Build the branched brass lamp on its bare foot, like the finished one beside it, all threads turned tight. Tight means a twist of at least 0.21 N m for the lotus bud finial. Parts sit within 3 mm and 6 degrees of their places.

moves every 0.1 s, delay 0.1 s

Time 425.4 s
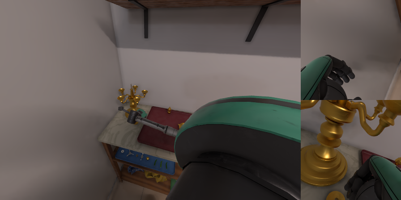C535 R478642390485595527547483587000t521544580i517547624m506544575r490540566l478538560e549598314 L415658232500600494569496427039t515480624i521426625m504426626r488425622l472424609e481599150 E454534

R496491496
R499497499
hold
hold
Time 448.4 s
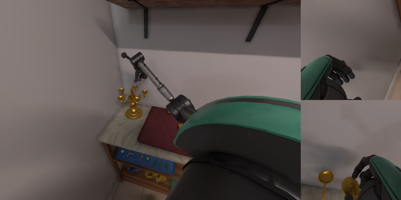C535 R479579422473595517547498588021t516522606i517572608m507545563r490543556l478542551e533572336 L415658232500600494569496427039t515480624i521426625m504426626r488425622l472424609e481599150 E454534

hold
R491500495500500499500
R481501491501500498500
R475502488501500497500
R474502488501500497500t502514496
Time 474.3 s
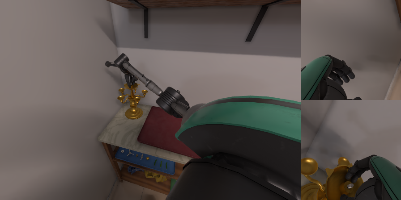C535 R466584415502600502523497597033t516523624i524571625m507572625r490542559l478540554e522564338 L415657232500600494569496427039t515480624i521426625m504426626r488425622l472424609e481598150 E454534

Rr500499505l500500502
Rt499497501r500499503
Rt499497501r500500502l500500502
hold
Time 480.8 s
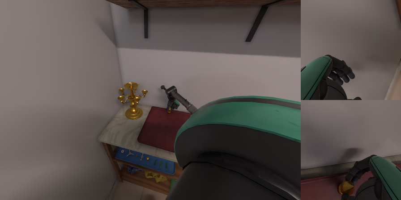C535 R543641417475597494580524555025t515527624i524567625m506567625r491540561l480540555e563583324 L415658232500600494569496427039t515480624i521426625m504426626r488425622l472424609e481599150 E454534

R500475500r500501498l500501498
R500463500t501514496i499492498m500493498
R499455498500499499500t501515496r500501499l500501499
R493453493500495500500l500501499
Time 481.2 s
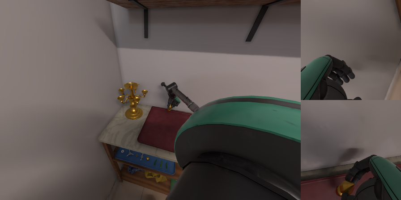C535 R543632416475597494580524555023t515529624i523566625m506566625r490541557l479540552e565581324 L415658232500600494569496427039t515480624i521426625m504426626r488425622l472424609e481599150 E454534

R488455487499490500500t501516496i499491498m500492497r500501499e515489499
R482461480499485500500r499501499e517491496
R477466474499481500500
R473469469499478500500
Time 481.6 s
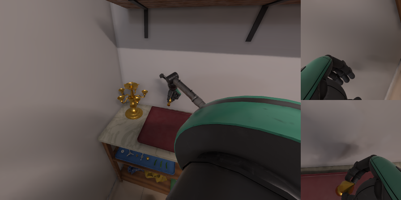C535 R539614411477597491572523565022t515529624i524566625m506566625r490542556l478541551e571577324 L415658232500600494569496427039t515480624i521426625m504426626r488425622l472424609e481599150 E454534

R470469467499476500500
R469469466500476501500
R470469466500476501500
R470469466499476500500
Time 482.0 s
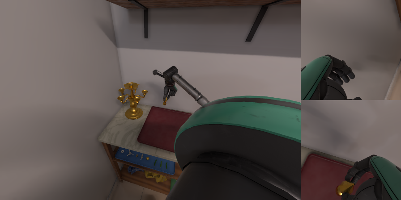C535 R528602400481597485551523583022t515529624i524566625m506566625r490542556l478541551e576576321 L415658232500600494569496427039t515480624i521426625m504426626r488425622l472424609e481599150 E454534

R470469467499476500500e503491504
R473472470499478501500e507483505
R477476474499481501500e508480506
R482481480499485500500e507480506
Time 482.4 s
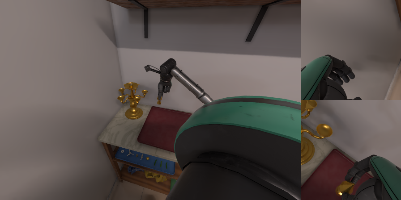C535 R515588384488597479516523596022t515529624i524566625m506566625r490542556l478541551e578572322 L415658232500600494569496427039t515480624i521426625m504426626r488425622l472424609e481599150 E454534

R487487486499489500500e506481505
R493492493499494501500e504489502
Re502497500
hold
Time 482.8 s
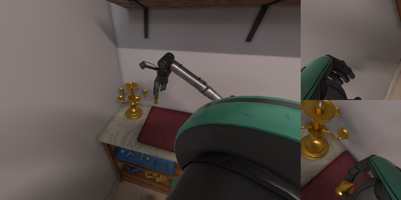C535 R510583378492597477501524597022t515529624i524566625m506566625r490542556l478541551e580565324 L415657232500600494569496427039t515480624i521426625m504426626r488425622l472424609e481598150 E454534

R500499500
B501500501
B505502510
B512506527
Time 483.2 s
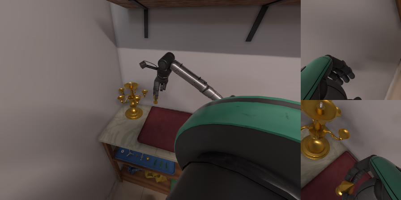C535 R509582377491597476500524597022t515529624i524566625m506566625r490542556l478541551e580565324 L415657232500600494569496427039t515480624i521426625m504426626r488425622l472424609e481598150 E454534

B520510545
B526512557
B529513561
B528513559
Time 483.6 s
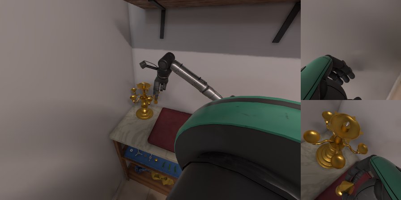C535 R509582377490597476500524597022t515529624i524566625m506566625r490542556l478541551e580565324 L414657232500600494569496427039t515480624i521426625m504426626r488425622l472424609e481598150 E454534

B523511550
Rt503515495m500491496r500501500 B516508535
B507503517
hold
